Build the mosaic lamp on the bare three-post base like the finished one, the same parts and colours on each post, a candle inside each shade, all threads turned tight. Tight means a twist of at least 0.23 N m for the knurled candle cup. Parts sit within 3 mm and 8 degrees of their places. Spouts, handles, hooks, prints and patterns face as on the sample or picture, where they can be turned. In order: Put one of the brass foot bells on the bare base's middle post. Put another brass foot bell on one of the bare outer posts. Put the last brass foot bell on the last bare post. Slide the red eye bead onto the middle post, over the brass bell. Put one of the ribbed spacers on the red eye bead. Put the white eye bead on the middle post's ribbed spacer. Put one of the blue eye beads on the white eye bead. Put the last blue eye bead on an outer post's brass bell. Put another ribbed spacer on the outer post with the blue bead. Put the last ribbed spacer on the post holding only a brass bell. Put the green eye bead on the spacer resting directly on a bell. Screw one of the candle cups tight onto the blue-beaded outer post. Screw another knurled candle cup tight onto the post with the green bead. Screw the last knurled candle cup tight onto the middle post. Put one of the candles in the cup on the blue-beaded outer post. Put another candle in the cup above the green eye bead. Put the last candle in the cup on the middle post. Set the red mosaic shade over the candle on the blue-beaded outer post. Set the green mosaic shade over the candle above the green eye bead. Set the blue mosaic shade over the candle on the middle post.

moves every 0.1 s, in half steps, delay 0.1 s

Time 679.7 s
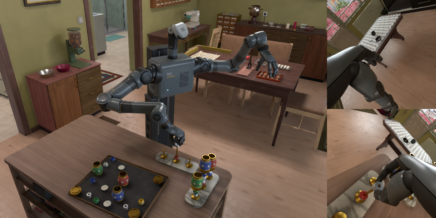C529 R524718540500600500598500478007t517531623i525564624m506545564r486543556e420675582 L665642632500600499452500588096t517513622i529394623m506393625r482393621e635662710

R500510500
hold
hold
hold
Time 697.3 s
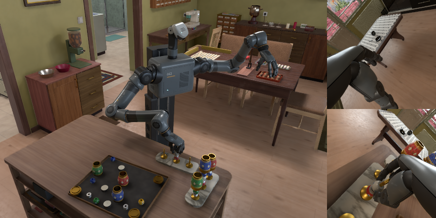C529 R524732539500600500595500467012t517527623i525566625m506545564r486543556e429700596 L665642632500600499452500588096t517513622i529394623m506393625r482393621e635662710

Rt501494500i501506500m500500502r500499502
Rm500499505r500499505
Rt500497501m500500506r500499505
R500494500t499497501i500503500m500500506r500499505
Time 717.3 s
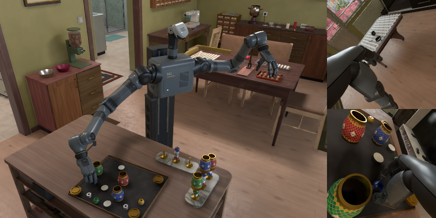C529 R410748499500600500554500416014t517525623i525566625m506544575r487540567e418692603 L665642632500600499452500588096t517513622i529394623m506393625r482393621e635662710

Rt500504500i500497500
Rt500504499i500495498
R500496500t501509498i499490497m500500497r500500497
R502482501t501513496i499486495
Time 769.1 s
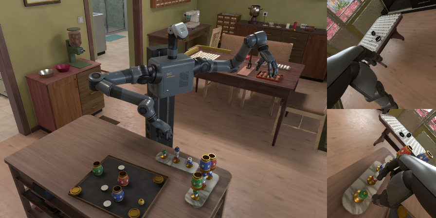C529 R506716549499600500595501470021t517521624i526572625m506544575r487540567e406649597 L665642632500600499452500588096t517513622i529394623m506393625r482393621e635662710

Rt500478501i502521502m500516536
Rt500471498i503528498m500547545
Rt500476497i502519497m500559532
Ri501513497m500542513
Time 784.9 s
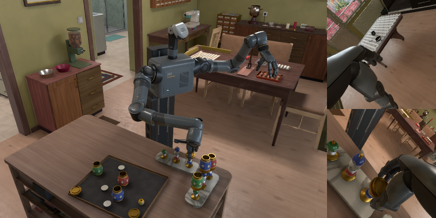C529 R543729531500600500527500596051t517512624i527580625m506580625r487540567e468674555 L666642632500600499452500588096t517513622i529394623m506393625r482393621e635662710

R500500500498570499500i500495500m500499500
R497500500500586500500t501504499i500498499m500498499
R498500499500596500500t501513499i500495499m500495498r500500497
R498500499500600497500t502520497i499492498m500491497
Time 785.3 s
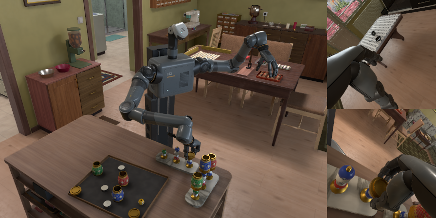C529 R543729531499600499578501563049t517513623i526578624m506579625r487540566e452675559 L666642632499600499452500588096t517513622i529394623m506393625r482393621e635662710

R498500499500600497500i499490499m500490498r500500497
R498500499500600500500t501519497i499488499m500488498r500500497
R500500500500596500500r500500497e451514535
R500500500498594499500m500488497r500500497e467540540
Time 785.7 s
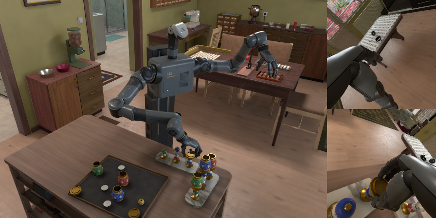C529 R543729531499600500600501494047t516515623i526577625m506578625r487541562e438675566 L666642632499600499452500588096t517513622i529394623m506393625r482393621e635662710

R500500500498596499500r500500497
R500500500498598499500
R499500502497600500500i499489498r500501497
R500500500499602502500
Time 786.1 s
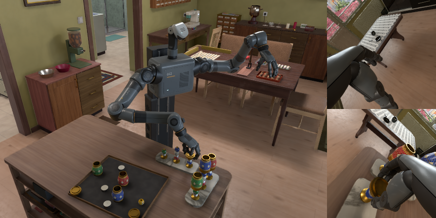C529 R543729531500600500571500429047t516515623i526578625m506578625r487541559e439688573 L666642632500600499452500588096t517513622i529394623m506393625r482393621e635662710

R500500500500604500500
R499500502499602502500t502519497r500501499e578552502
R499500502499600502500e588538494
R499498502499586502500
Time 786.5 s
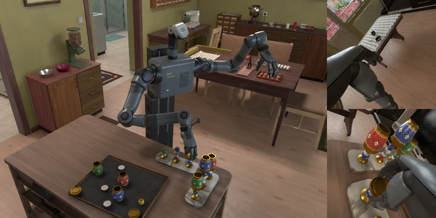C529 R543729531501600500511500401047t516515623i526578625m506578625r487542557e450698575 L666642632500600499452500588096t517513622i529394623m506393625r482393621e635662710

R499498502500566503500
R499498502500538503500
R497498503499516502500
hold
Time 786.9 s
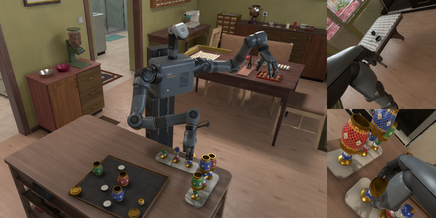C529 R543729530500600499470500405047t516515623i526577625m506578625r486542557e465703575 L666642632500600499452500588096t517513622i529394623m506393625r482393621e636662710

hold
R499498502500500500500
hold
hold
hold
R499500502500500500500
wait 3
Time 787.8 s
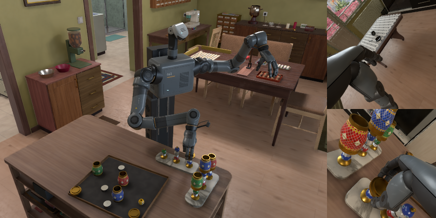C529 R543729530501600499470500405047t517515623i526577625m506578625r486542557e465703575 L666642632500600499452500588096t517513622i529394623m506393625r482393621e636662710

hold
R500498503500498503500t501511499i500494499m500494499
R499498504502492504500t500501500i500499500m500499500
R499498504500486503500t500499500i500501500m500501500
R500498503500476500500t499498500i500501500m500501500
R499498502500452500500t499498500i500501500m500502500
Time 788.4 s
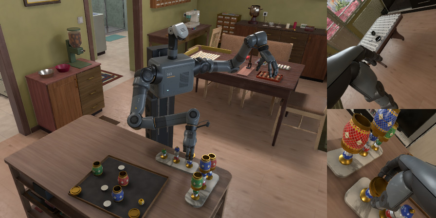C529 R543729531499600500477500403050t517513624i527580625m506580625r486542557e462702575 L666642632500600499452500588096t517513622i529394623m506393625r482393621e635662710

R499498502500428500500t500497500i500502500m500502500
R499500502501410498500t500496500i500504500m500504500r500499503e413456493
R499500502501402498500i500504500r500498506
R497498500501400498500i500502500r500498507
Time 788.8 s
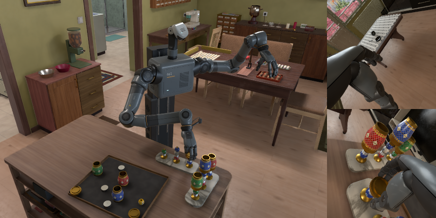C529 R543729531499600500533500406057t517510624i527583625m506583625r487542558e445694573 L665642632500600499452500588096t517513622i529394623m506393625r482393621e636662710

R497500500501400498500r500499506
R498500499501398498500r500500504
R500498497501398498500
R500498497501402498500t500501500
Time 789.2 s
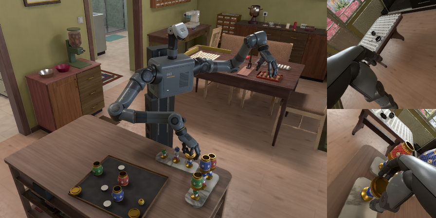C529 R543729531498600500585501447059t516509624i527584625m506585625r487540565e437683571 L665642632500600499452500588096t517513622i529394623m506393625r482393621e636662710

R498498496501404498500r500500501
R500498497501402498500
R501498498503398500500
R501498498503398500500
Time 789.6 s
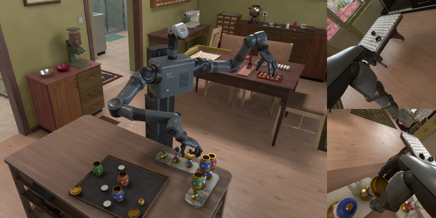C529 R542729531499600499598501519059t516509624i527584625m506585625r487540566e441674564 L665642632500600499452500588096t517513622i529394623m506393625r482393621e636662710

R503498500503398500500
R502498501502398501500
R502498501502400501500
R502498501502414501500
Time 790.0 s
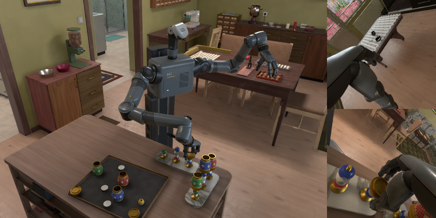C529 R543729531500600499558501582059t516509624i527584625m506585625r487540567e459675557 L665642632500600499452500588096t517513622i529394623m506393625r482393621e636662710

R500498500502436501500
R500498500500464503500
R500498500499488502500
R499500502500498500500
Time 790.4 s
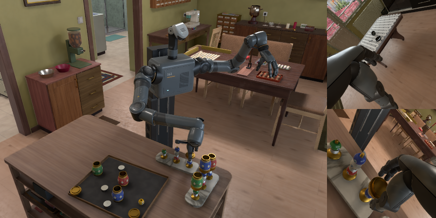C529 R543729531500600500512500599059t516509624i527584625m506585625r487540567e472673554 L666642632500600499452500588096t517513622i529394623m506393625r482393621e635662710

hold
R500500500t500502500i500498500m500497500
R500500500500504500500t500505500i500495500m500495500
R500500500500508500500m500495500
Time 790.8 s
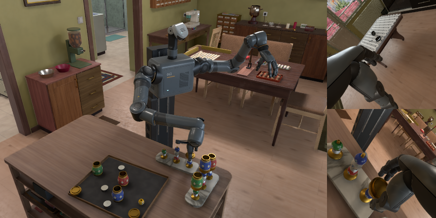C529 R543729531500600500512500599058t516510624i527584625m506584625r487540567e472674554 L665642632500600499452500588096t517513622i529394623m506393625r482393621e636662710

R500500500500518500500t500504500i500495500m500495500
R499500502500530500500t500499500i500495500m500494500
R497500500500548500500i500499500m500494500e454502506
R497500500500568500500t501506500i500498500m500498499
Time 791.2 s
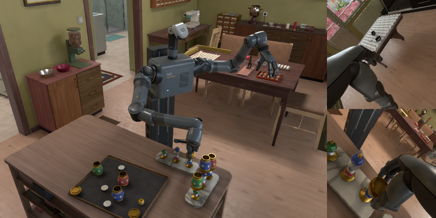C529 R543729531500600500530500595050t516511624i526578625m506578625r487540567e466674555 L666642632500600499452500588096t517513622i529394623m506393625r482393621e636662710

R497500500499584502500t502516498i500495499m500495498r500500497
R498500499500596500500t502523497i499491499m500492497
R497500500500600500500t503520497r500500497
R499500502498600499500t503521497i499489499m500489498r500500497
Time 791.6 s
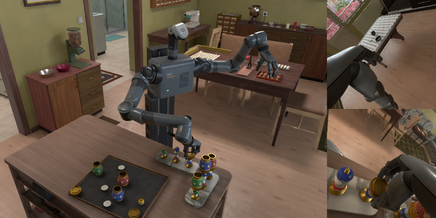C529 R543729531499600500576501565047t516514623i526578625m506578625r487540564e453675559 L666642632499600499452500588096t517513622i529394623m506393625r482393621e636662710

R499502502498598499500i499488498m500488497r500500497
R499500502498598499500r500500497
R500500503500596500500e462520534
R500500503500594500500r500501497
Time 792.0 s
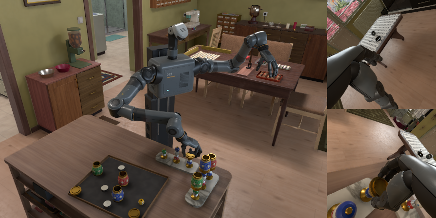C529 R543729531499600500600501496047t516515624i526578625m506578625r487540561e438674565 L666642632499600499452500588096t517513622i529394623m506393625r482393621e636662710

R500500503498598499500
R500500503497600500500
R500500503499602502500r500501498
R500500503499600502500
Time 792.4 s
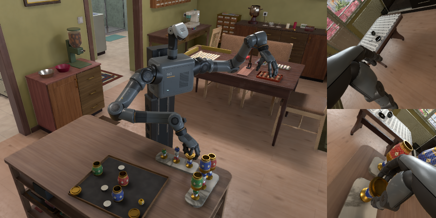C529 R543729531499600500565501424047t516515624i526578625m506578625r487541558e441689572 L665642632500600499452500588096t517513622i529394623m506393625r482393621e636662710

R500500503499600502500
R500500503499600502500
R500500503499588502500
R500500503499570502500
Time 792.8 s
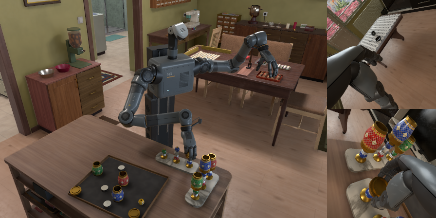C529 R543729530500600501505501400047t516515624i526578625m506578625r487542557e454699574 L665642632500600499452500588096t517513622i529394623m506393625r482393621e635662710

R500500503499542502500
R500500503499518502500
hold
hold
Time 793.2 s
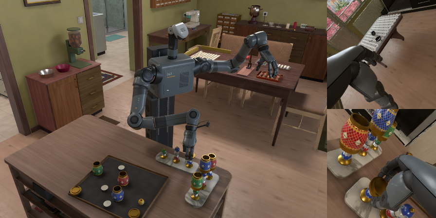C529 R543729531500600500470500404047t516515624i526578625m506578625r487542557e465703575 L666642632500600499452500588096t517513622i529394623m506393625r482393621e635662710

R502498504500496503500t501518497i499490499m500490498r500501500
R502498504502492501500t500508499i500495499m500495499
R502498504500486500500t500499500i500500499m500500499r500499500e485492493
R500500503500476500500i500501500m500501500r500499500
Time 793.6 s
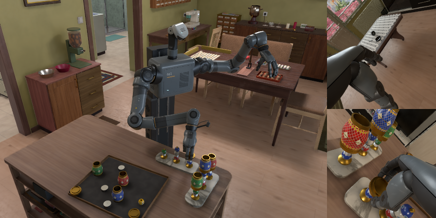C529 R543729531500600500474500404048t516515624i526579625m506579625r486543556e463702574 L666642632500600499452500588096t517513622i529394623m506393625r482393621e636662710

R500500503500452500500t500498500i500501500m500501500
R500498503500428500500t500498500i500501500m500501500
R499500502500410500500t500496500i500503500m500503500
R499500502501402498500t500496500i500504500m500504500r500499504e415444493
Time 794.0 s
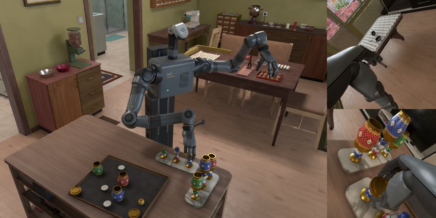C529 R543729531499600500516500401053t516512624i527581624m506582625r487542557e450697574 L666642632500600499452500588096t517513622i529394623m506393625r482393621e636662710

R499500502501400498500r500499505
R498498499501400498500i500501500m500501500r500499505
R498498499501400498500r500499506
R497498497501400498500
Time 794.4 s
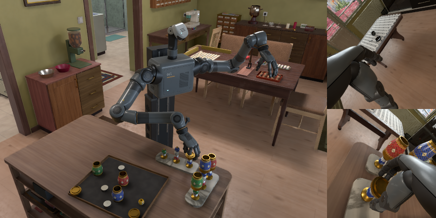C529 R543729531498600500573501432059t516509624i527585625m506585625r487541561e438686572 L665642632500600499452500588096t517513622i529394623m506393625r482393621e636662710

R498500496501402498500r500500504
R499500494501402498500
R500498497503402500500
R501496498503400500500
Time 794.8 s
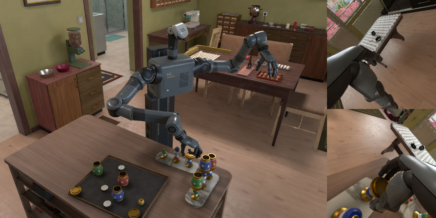C529 R543729531499600499600501510059t516509624i527584625m506584625r487540566e441673563 L665642632500600499452500588096t517513622i529394623m506393625r482393621e636662710

R503496500503398500500
R502498501502396501500
R500500500502398501500
R500500500502400501500
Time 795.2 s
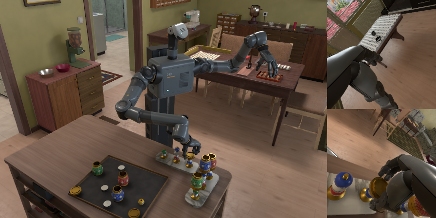C529 R543729531500600499565501576059t516509624i527584625m506584625r487540567e458674556 L665642632500600499452500588096t517513622i529394623m506393625r482393621e636662710

R502498501502416501500
R502498501502436501500
R499498502500462503500
hold
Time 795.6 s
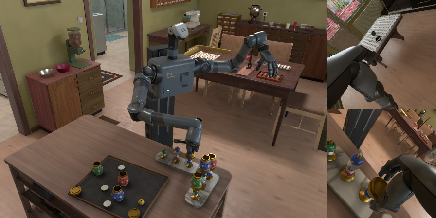C529 R543729531501600500515500599059t516509624i527584625m506584625r487540567e472673554 L666642632500600499452500588096t517513622i529394623m506393625r482393621e636662710

hold
R498500499
Rt500502500i500497500m500498500
R500500497500504500500t500505500i499495500m500495500
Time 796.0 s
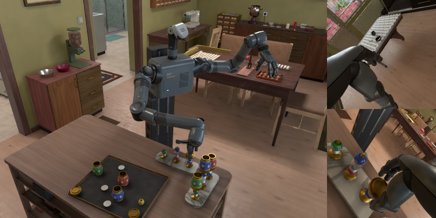C529 R543729531500600500512500599059t516509624i527584625m506584625r487540567e472673554 L665642632500600499452500588096t517513622i529394623m506393625r482393621e636662710

R500500497500508500500i499495500m500495500
R498500499500518500500t500505500i500495500m500495500
R498500499500528500500t500504500i500499500m500495500
R498500499500548500500t501501500i500499500m500499500
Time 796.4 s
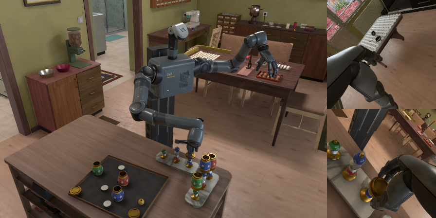C529 R543729530499600500519500598051t516513624i527580625m506580625r487540567e470674554 L666642632500600499452500588096t517513622i529394623m506393625r482393621e636662710

R500500500500568500500t501508499i500495499m500495498r500500498e436502512
R499500502498586499500t502516498i499491499m500492498r500500497
R497500500498596499500t501519497i499490499m500490497
R499500502500600500500t501520497i499489499m500489498r500500497
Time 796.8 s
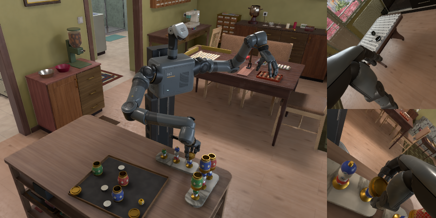C529 R543729530499600500563501578048t517514624i526579624m506579624r487540565e457674557 L666642632499600499452500588096t517513622i529394623m506393625r482393621e635662710

R500500500500600500500r500500497
R498500499498598499500t502519497
R499500502498596499500r500500497e445510535
R499500502498596499500e464534538
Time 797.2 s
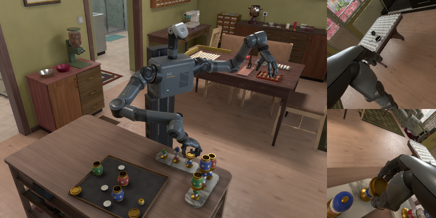C529 R543729531498600500600502505047t516515624i526579625m506579625r487540561e438675566 L666642632499600499452500588096t517513622i529394623m506393625r482393621e635662710

R500500500500596500500
R502500501500598500500r500501498
R502500501497600500500
R500500500497600500500
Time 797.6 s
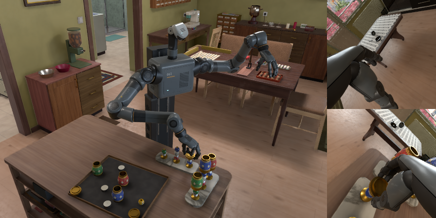C529 R543729531499600501584501445047t516515624i526578625m506578625r487541559e437683571 L665642632500600499452500588096t517513622i529394623m506393625r482393621e636662710

R500500500499602502500t503520497r500501498
R500500500499602502500
R500500500499600502500e591542496
R502500501500588503500
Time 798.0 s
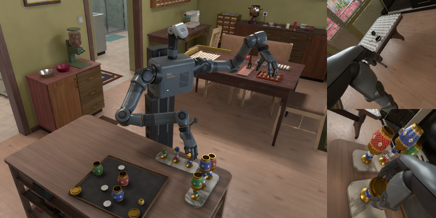C529 R543729531500600500513500401047t516515624i526578625m506578625r487542556e454699574 L666642632500600499452500588096t517513622i529394623m506393625r482393621e636662710

R502500501500568503500
R502500501500540503500
R502500501500516503500
hold
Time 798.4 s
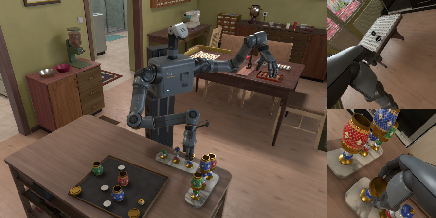C529 R543729531500600500471500404047t516515624i526578625m506578625r487542556e465702574 L666642632500600499452500588096t517513622i529394623m506393625r482393621e636662710

hold
R500500500500496500500t502518497i499490499m500491498r500501500
R500500500500494500500t501508499i500496499m500496499
R499500502500488500500t500499500i500501500m500501500r500499500
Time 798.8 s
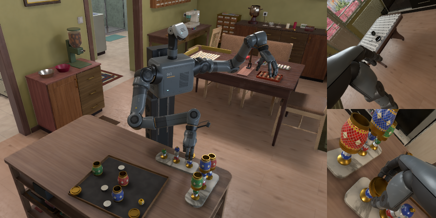C529 R543729530499600500471500404047t516515624i526578625m506578625r486542556e464702574 L665642632500600499452500588096t517513622i529394623m506393625r482393621e636662710

R499500502500476500500i500501500r500499500e472486493
R500500500500452500500t500498500i500501500m500501500
R500500500500428500500t500498500i500502500m500502500
R499498502501410498500t500496500i500504500m500504500
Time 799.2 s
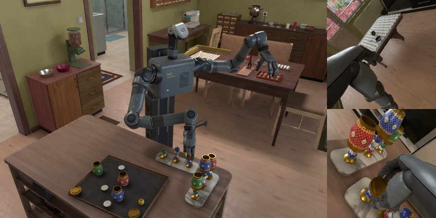C529 R543729531499600500491500400051t516513624i527580625m506580625r487542556e458699573 L666642632499600499452500588096t517513622i529394623m506393625r482393621e636662710

R499498502501402498500t500496500i500504500m500505500r500499505e413444496
R497500500501400498500t500497500m500503500r500499507
R498500499501400498500t500499500i500501500r500499508
R498498499501398498500
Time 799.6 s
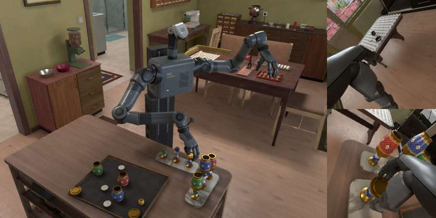C529 R543729531499600500559501419059t516509624i527584625m506585625r487541560e441688572 L665642632500600499452500588096t517513622i529394623m506393625r482393621e635662710

R498498499501398498500r500500503
R500498497501404498500r500500502
R498498496501408498500
R498498496501404498500
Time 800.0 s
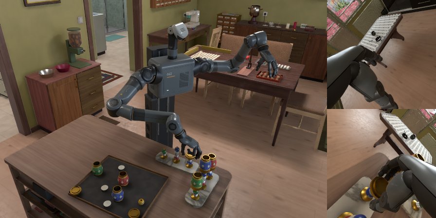C529 R543729531498600499599502490059t516509624i527584625m506585625r487541566e438672565 L665642632500600499452500588096t517513622i529394623m506393625r482393621e635662710

R501496498501400498500
R503496500503398500500
R503498500503398500500
R502498501502398501500
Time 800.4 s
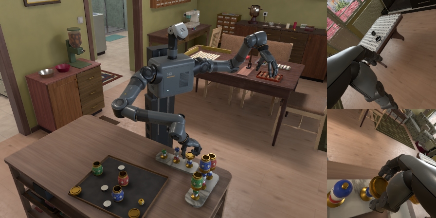C529 R542729530500600499585501552059t516509624i527584625m506585625r487540566e448673560 L665642632500600499452500588096t517513622i529394623m506393625r482393621e635662710

R502498501502398501500
R502498501502414501500
R502498501502434501500
R499500502500460503500
